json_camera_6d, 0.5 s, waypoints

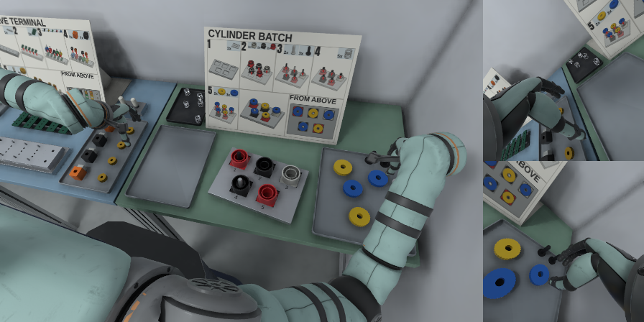R 364 9 636, 7 54 84, 45 -76 46, 32, tips 12 17 104, 20 61 106, 5 62 105. L -301 -85 720, 8 55 83, -5 84 -54, 76, tips 13 6 104, 17 -83 105, 3 -83 105. Base. Camera 661, -8 -55 -83
{"right": {"position": [0.364, 0.009, 0.636], "rotation": [-0.891, -0.345, 0.294, 0.449, -0.765, 0.462], "gripper": 0.032, "thumb": [0.012, 0.017, 0.104], "index": [0.020, 0.061, 0.106], "middle": [0.005, 0.062, 0.105]}, "left": {"position": [-0.301, -0.085, 0.720], "rotation": [0.995, -0.002, -0.100, -0.053, 0.838, -0.542], "gripper": 0.076, "thumb": [0.013, 0.006, 0.104], "index": [0.017, -0.083, 0.105], "middle": [0.003, -0.083, 0.105]}, "base": [0.000, 0.000, 0.000]}

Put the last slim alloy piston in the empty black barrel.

{"right": {"position": [0.419, 0.018, 0.651], "rotation": [-0.836, -0.421, 0.351, 0.543, -0.726, 0.423], "gripper": 0.032, "thumb": [0.012, 0.017, 0.104], "index": [0.020, 0.061, 0.106], "middle": [0.005, 0.062, 0.105]}, "left": {"position": [-0.301, -0.085, 0.720], "rotation": [0.995, -0.002, -0.100, -0.053, 0.838, -0.543], "gripper": 0.076, "thumb": [0.013, 0.005, 0.104], "index": [0.017, -0.083, 0.105], "middle": [0.003, -0.083, 0.105]}, "base": [0.000, 0.000, 0.000]}
